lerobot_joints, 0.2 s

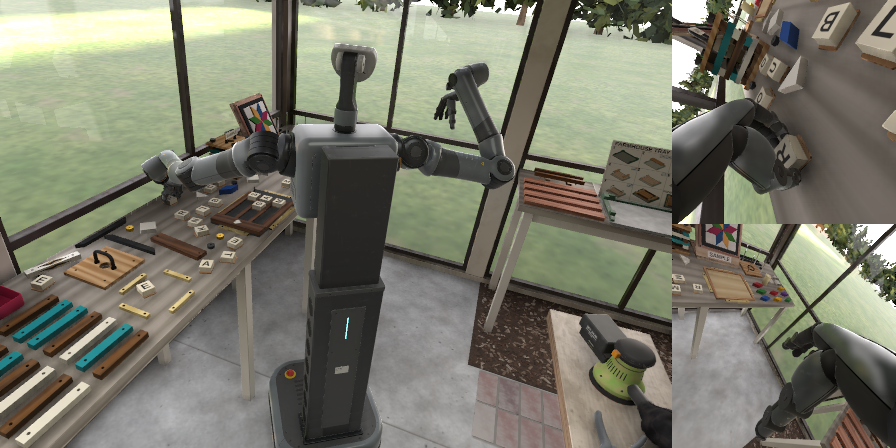R joints -27 73 70 125 93 -98 15, 362 -486 1296, 0 0 -100, 100 0 0, 96, tips 17 -13 122, 29 106 123, 6 107 125, -18 107 121. L joints 32 54 -21 46 88 -47 -76, 635 575 870, 21 26 -94, -76 65 1, 38, tips 17 -18 124, 26 -72 125, 6 -72 124, -13 -40 66. Torso joints 745. Base. Camera -1075 324 1744, 83 -24 -51, -23 -97 8
{"right_j1.pos": -26.5, "right_j2.pos": 72.7, "right_j3.pos": 69.8, "right_j4.pos": 125.5, "right_j5.pos": 92.9, "right_j6.pos": -98.0, "right_j7.pos": 15.2, "right_grip.pos": 100, "right_thumb_x.pos": 16.8, "right_thumb_y.pos": -12.7, "right_thumb_z.pos": 121.9, "right_index_x.pos": 29.1, "right_index_y.pos": 106.0, "right_index_z.pos": 123.5, "right_middle_x.pos": 5.6, "right_middle_y.pos": 107.0, "right_middle_z.pos": 124.6, "right_ring_x.pos": -18.0, "right_ring_y.pos": 106.8, "right_ring_z.pos": 121.1, "left_j1.pos": 32.0, "left_j2.pos": 53.9, "left_j3.pos": -20.6, "left_j4.pos": 45.9, "left_j5.pos": 88.0, "left_j6.pos": -47.4, "left_j7.pos": -76.4, "left_grip.pos": 39, "left_thumb_x.pos": 16.5, "left_thumb_y.pos": -17.7, "left_thumb_z.pos": 123.6, "left_index_x.pos": 25.8, "left_index_y.pos": -71.9, "left_index_z.pos": 124.8, "left_middle_x.pos": 5.6, "left_middle_y.pos": -72.2, "left_middle_z.pos": 124.3, "left_ring_x.pos": -13.1, "left_ring_y.pos": -40.1, "left_ring_z.pos": 66.3, "t1.pos": 745.4, "forward.pos": 0.0, "left.pos": 0.0, "turn_left.pos": 0.0}

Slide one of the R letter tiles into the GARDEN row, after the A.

{"right_j1.pos": -26.5, "right_j2.pos": 72.6, "right_j3.pos": 69.9, "right_j4.pos": 125.5, "right_j5.pos": 93.0, "right_j6.pos": -98.1, "right_j7.pos": 15.2, "right_grip.pos": 100, "right_thumb_x.pos": 16.8, "right_thumb_y.pos": -12.7, "right_thumb_z.pos": 121.9, "right_index_x.pos": 29.1, "right_index_y.pos": 105.9, "right_index_z.pos": 123.5, "right_middle_x.pos": 5.6, "right_middle_y.pos": 107.0, "right_middle_z.pos": 124.6, "right_ring_x.pos": -18.0, "right_ring_y.pos": 106.8, "right_ring_z.pos": 121.1, "left_j1.pos": 31.1, "left_j2.pos": 55.1, "left_j3.pos": -20.5, "left_j4.pos": 48.5, "left_j5.pos": 87.6, "left_j6.pos": -47.7, "left_j7.pos": -74.4, "left_grip.pos": 21, "left_thumb_x.pos": 18.5, "left_thumb_y.pos": -39.7, "left_thumb_z.pos": 118.6, "left_index_x.pos": 24.8, "left_index_y.pos": -63.9, "left_index_z.pos": 122.8, "left_middle_x.pos": 5.6, "left_middle_y.pos": -61.2, "left_middle_z.pos": 121.3, "left_ring_x.pos": -13.1, "left_ring_y.pos": -40.1, "left_ring_z.pos": 63.3, "t1.pos": 745.5, "forward.pos": -0.2, "left.pos": 0.0, "turn_left.pos": 0.0}
